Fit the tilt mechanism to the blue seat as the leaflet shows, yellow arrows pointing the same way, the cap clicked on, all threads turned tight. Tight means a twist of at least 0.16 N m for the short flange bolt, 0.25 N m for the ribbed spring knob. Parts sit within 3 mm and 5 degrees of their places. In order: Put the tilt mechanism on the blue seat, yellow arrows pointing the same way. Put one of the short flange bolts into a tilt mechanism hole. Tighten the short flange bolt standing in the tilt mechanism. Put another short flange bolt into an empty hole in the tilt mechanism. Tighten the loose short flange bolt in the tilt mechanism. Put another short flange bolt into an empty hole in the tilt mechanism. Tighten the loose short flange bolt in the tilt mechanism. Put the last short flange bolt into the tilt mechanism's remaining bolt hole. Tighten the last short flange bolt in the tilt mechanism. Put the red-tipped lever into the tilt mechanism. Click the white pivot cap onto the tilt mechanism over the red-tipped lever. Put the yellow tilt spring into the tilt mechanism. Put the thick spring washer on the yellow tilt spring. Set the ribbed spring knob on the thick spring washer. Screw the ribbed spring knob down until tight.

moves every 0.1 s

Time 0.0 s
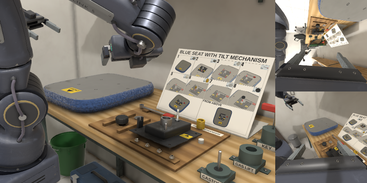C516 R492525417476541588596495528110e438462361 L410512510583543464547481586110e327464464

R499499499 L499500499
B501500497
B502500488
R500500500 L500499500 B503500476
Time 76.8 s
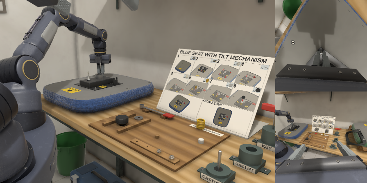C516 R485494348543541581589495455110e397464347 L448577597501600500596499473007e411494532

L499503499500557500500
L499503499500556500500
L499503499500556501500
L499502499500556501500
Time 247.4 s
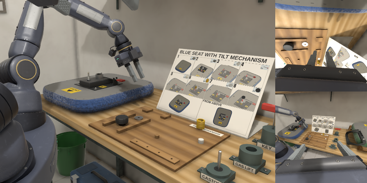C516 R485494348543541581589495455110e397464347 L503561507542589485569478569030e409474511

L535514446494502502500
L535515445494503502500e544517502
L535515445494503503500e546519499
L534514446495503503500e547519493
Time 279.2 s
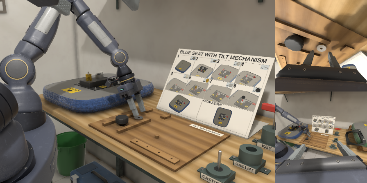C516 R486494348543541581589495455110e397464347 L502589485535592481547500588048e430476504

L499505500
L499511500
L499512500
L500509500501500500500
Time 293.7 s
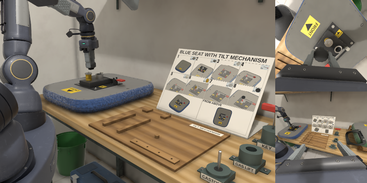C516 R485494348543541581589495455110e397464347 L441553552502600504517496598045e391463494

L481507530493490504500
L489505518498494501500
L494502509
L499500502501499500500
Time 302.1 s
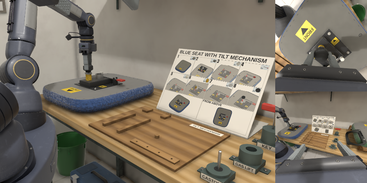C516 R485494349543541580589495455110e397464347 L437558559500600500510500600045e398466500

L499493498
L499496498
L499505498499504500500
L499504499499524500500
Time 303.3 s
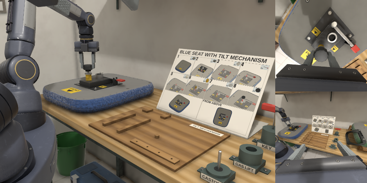C516 R485494348543541581589495455110e397464347 L437557559500600500598500480045e396466500

L500499500500556500500
L499499499500554500500
L500499499500551500500
L500499499500549500500
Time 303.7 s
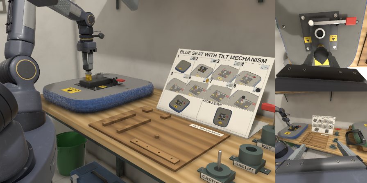C516 R485494348543541581589495455110e397464347 L437557559500600500554500416045e396466500

L499499499500550500500
L500499499500550500500
L500499500500550500500
L499499500500549500500e496501503
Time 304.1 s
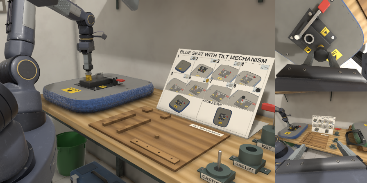C516 R485494348543541581589495455110e397464347 L437557559500600500492500400045e396466501

L499499499500549500500
L499499499500549500500
L500499499500550500500
L499499500500550500500
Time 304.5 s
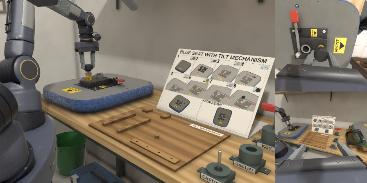C516 R485494348543541581589495455110e397464347 L437557559500600500421500438045e394467501

L500499499500548500500
L500499499501549500500
L499499500501545500500
L499498500500529500500
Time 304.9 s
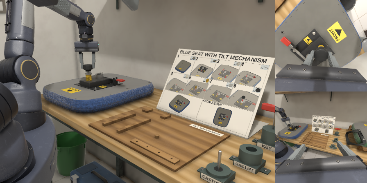C516 R485494348543541581589495455110e397464347 L437557558500600500400500496045e394467501

L499498500500511500500
hold
hold
L500497500
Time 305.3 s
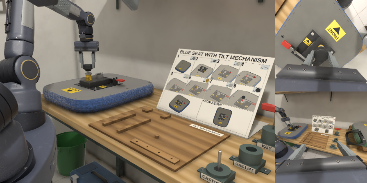C516 R485494348543541581589495455110e397464347 L437556559500600500400500506045e394467501

L500494499
L500492499
L499492500500496500500
L500495500500478500500
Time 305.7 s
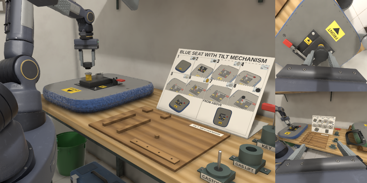C516 R485494348543541581589495455110e397464347 L437554559500600500400500503045e393466500

L500498500500459500500
L500499500500451500500
L500499499500450500500
L500499499500448500500
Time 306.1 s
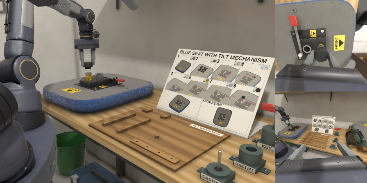C516 R485494348543541581589495455110e397464347 L437553558500600500426500433045e394466500

L500499500500448500500
L500500500500448500500
L500500500500448499500
L499499500500449499500
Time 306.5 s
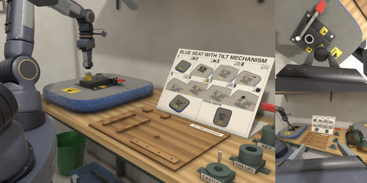C516 R485494348543541581589495455110e397464347 L437553559500600500495500400045e394466500

L499499500500448500500
L499499500500447500500
L500499500500448500500
L500499499500447500500
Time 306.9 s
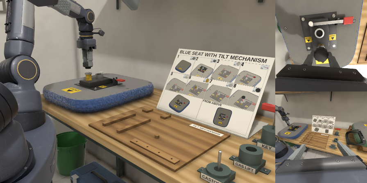C516 R485494348543541581589495455110e397464347 L437553559500600500567500426045e395466500

L500500499500448500500
L499500500500449500500
L499499500500447500500
L499499500500447500500
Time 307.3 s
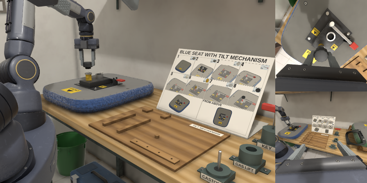C516 R485494348543541581589495455110e397464347 L437553559500600500600500494045e395466500

L499499499500448500500
L499499499500448500500
L500499499501448500500
L500499500501449499500
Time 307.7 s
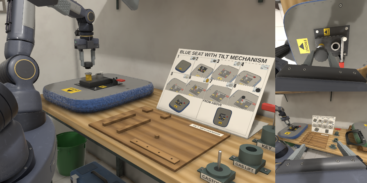C516 R485494348543541581589495455110e397464347 L437553559500600500575500566045e396466499

L499499500500448499500
L499500499500448500500
L500500499500451500500
L500499500500470500500
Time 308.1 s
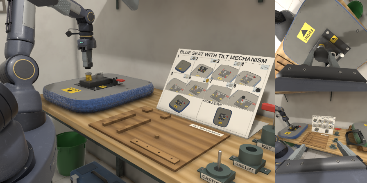C516 R485494348543541581589495455110e397464347 L437553559500600500519500598045e396465499

L499499500
L499499500500498500500
hold
hold
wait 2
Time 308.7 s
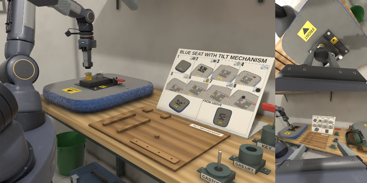C516 R485494348543541581589495455110e397464347 L437553559500600500509500600045e396465499

L499504499
L499508499
L500509500
L500507500
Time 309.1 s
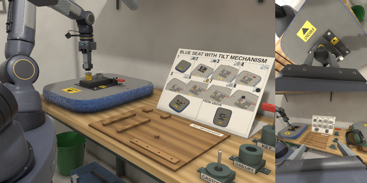C516 R485494348543541581589495455110e397464347 L437556559500600500509500600045e397466499

L500506500e498502504
L500504500500504500500
L499502499500524500500
L500501499500544500500
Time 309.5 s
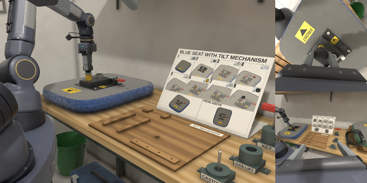C516 R485494348543541581589495455110e397464347 L437558559500600500524500597045e397466501

L500501500500554500500
L500501500500556500500
L500501500500557500500
L500501500500556500500
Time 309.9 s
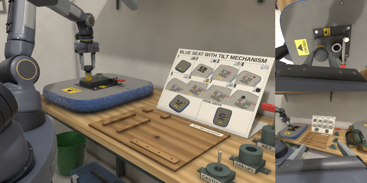C516 R485494348543541581589495455110e397464347 L437558559500600500587500549045e396466501

L500501500500556501500
L500501500500557501500
L500500500500557501500
L500500499500556501500
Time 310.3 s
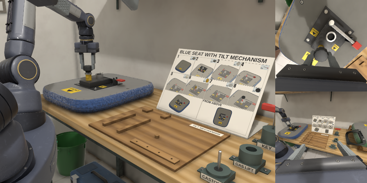C516 R485494348543541581589495455110e397464347 L437558559500600500595500468045e396467501

L500500499500554501500
L500500499500550501500
L500500499500549501500
L500500499500550501500
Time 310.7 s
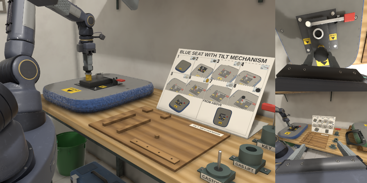C516 R485494348543541581589495455110e397464347 L437558559500600500554500416045e395467502

L500500499500549500500
L500500499500550500500
L500500499500549500500
L500500499500550500500
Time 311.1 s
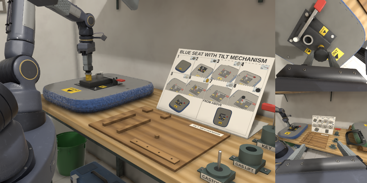C516 R485494348543541581589495455110e397464347 L437558559500600500474500403045e395467502

L500499499500550500500
L500499499500549500500
L500499499500548500500
L500499499500550500500
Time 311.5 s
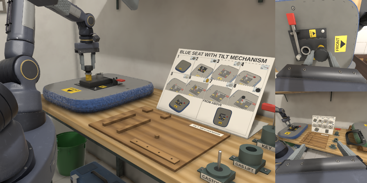C516 R485494348543541581589495455110e397464347 L437558559500600500416500447045e394467502

L500499499500549500500
L499499499500546500500
L499499499500528500500
L500499499500510500500
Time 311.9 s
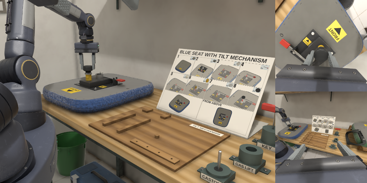C516 R485494348543541581589495455110e397464347 L437558559500600500400500502045e394467502

hold
hold
L500499499500500500510
hold
hold
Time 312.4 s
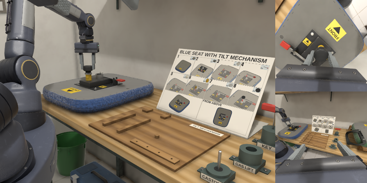C516 R485494348543541581589495455110e397464347 L437558559500600500400500507045e394467502

hold
hold
L499499500
L499499500500495500500
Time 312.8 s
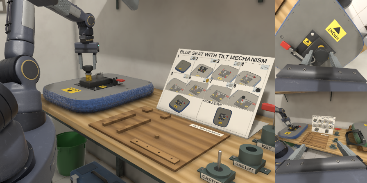C516 R485494348543541581589495455110e397464347 L437558559500600500400500506055e394467502

L499499500500476500500
L500499500501456500500
L500499500501446500500
L499500500500445500500
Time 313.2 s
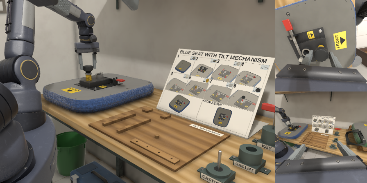C516 R485494348543541581589495455110e397464347 L437558559500600500417500444055e394467502

L500500500500444500500
L500500500500444500500
L500499499500445500500
L499499499500444500500
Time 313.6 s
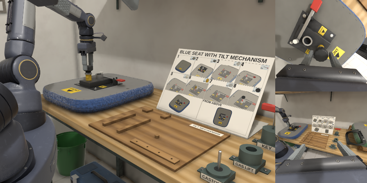C516 R485494348543541581589495455110e397464347 L437558559499600500485500401055e395467502

L499499500501444500500
L500500500501443500500
L500500499500445499500
L500500499500445499500
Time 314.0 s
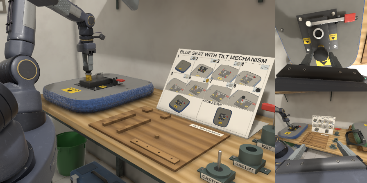C516 R485494348543541581589495455110e397464347 L437558559500600500563500423055e396467501

L499499500500443500500e498500501
L499499500500443500500
L499499500500444500500
L501499499500444500500
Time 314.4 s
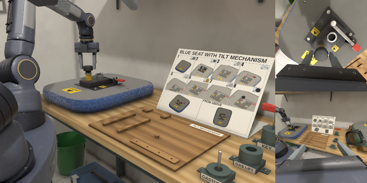C516 R485494348543541581589495455110e397464347 L437558559500600500600500496055e396466501

L500500500500443500500
L499500500501444500500
L499499500501444500500
L499499499500444499460
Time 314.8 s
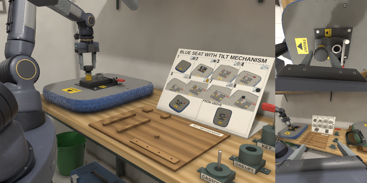C516 R485494348543541581589495455110e397464347 L437558559499600500570500571055e396466501

L500500499500444499460
L500500500500448500460
L500499500500466500500
L500499499500491500500
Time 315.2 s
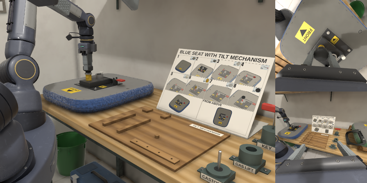C516 R485494348543541581589495455110e397464347 L437558559500600500517500599046e397466501

L499499499500521500490
L499499499500544500490
L499499499500554500490
L499499499500557500490
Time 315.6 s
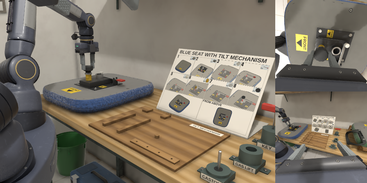C516 R485494348543541581589495455110e397464347 L437558559500600500566500575045e397466501

L499499500500555500500
L500499500500555500500
L500499500500557500500
L500499500500556500500
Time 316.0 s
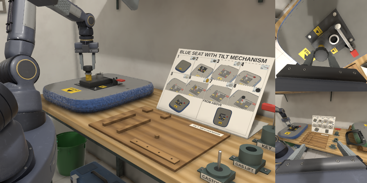C516 R485494348543541581589495455110e397464347 L437558559500600500600500492045e396466501

L500499500500557500500
L500499500500557500500
L500499500500556500500
L500499500500556500500
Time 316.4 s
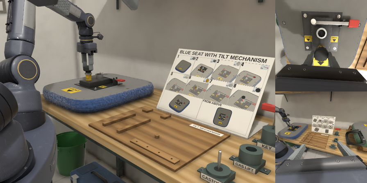C516 R485494348543541581589495455110e397464347 L437558559500600500561500420045e396466501

L500499499500556500500
L500499499500556500500
L500499499500556501500
L500499499500555501500
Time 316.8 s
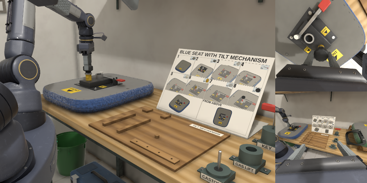C516 R485494348543541581589495455110e397464347 L437558559500600500493500400045e395467501

L500499499500557500500
L500499499500555500500
L500499499500556500500
L500499499500556500500
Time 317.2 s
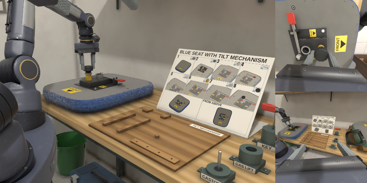C516 R485494348543541581589495455110e397464347 L437558559500600501415500448045e395467502

L500499499500557500500e496502503
L500499499500552500510
L500499499500534500500
hold
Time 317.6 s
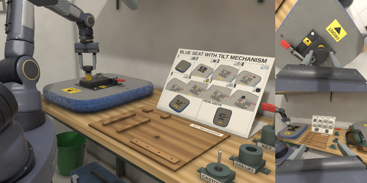C516 R485494348543541581589495455110e397464347 L437558559500600500400500506055e393467502

L499499499500502501500
L499500500
L500500500
hold
hold
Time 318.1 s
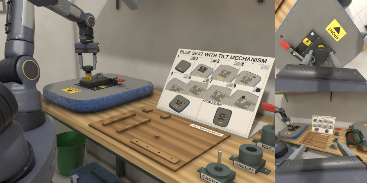C516 R485494348543541581589495455110e397464347 L437558559499600500400499506055e394467502

L499499500500476499500
L499499500500453499500
L500500499500445500500
L500500499500444500500
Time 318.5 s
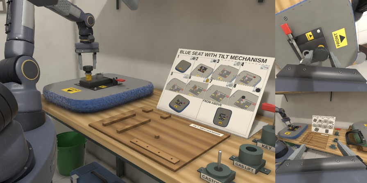C516 R485494348543541581589495455110e397464347 L437558559500600500411500454055e394467502

L499500500500444500500
L500499500500444500500
L500499500500444500500
L500499499500443500500
